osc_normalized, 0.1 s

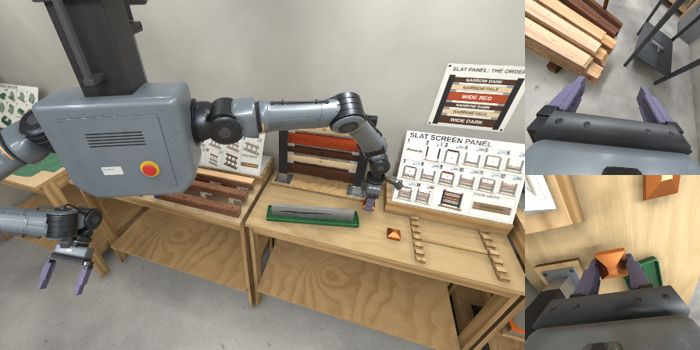R 171 -789 62, 0 0 -100, -93 38 0, 46. L -190 273 131, -78 22 -59, 11 97 22, 94. Base. Camera -659 -335 840, 81 -1 -58, -4 -100 -4

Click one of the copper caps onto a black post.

[0.050, 0.070, 0.116, 0.000, 0.000, 0.000, 0.19, 0.000, 0.000, 0.000, 0.000, 0.000, 0.000, -1.00, 0.000, 0.000, 0.000]
